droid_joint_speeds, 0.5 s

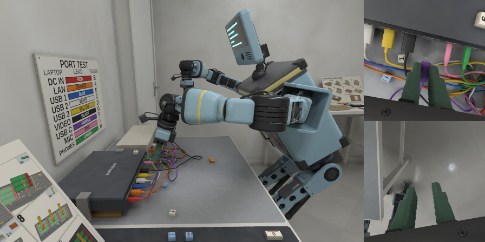R joints 146 49 -90 100 -73 102 -148, 511 -260 207, 3 1 -100, 35 -94 0, 23. L joints 135 55 -99 91 84 -74 37, 630 354 85, 34 1 -94, 0 -100 -1, 12. Torso joints 305. Base. Camera 513 1049 398, 2 -97 -25, -100 -2 -3

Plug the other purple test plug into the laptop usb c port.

[0.00, 0.00, 0.00, 0.00, 0.00, 0.00, 0.00, 0.79, -0.09, -0.11, -0.02, -0.17, -0.02, 0.09, -0.04, 1.00, 0.000, 0.000, 0.000, 0.000]
